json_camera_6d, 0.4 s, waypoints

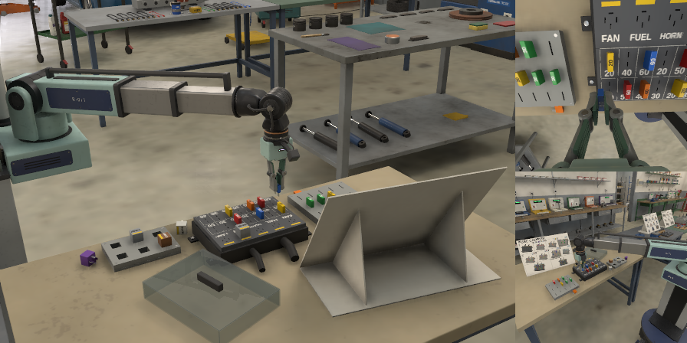R 52 34 1606, 2 91 42, -88 22 -42, 8. Base. Camera 812, -2 -91 -42
{"arm": {"position": [0.052, 0.034, 1.606], "rotation": [0.473, 0.360, -0.804, -0.881, 0.218, -0.421], "gripper": 0.008}, "base": [0.000, 0.000, 0.000]}

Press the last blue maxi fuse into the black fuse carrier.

{"arm": {"position": [0.037, 0.048, 1.605], "rotation": [0.474, 0.360, -0.804, -0.881, 0.213, -0.423], "gripper": 0.000}, "base": [0.000, 0.000, 0.000]}
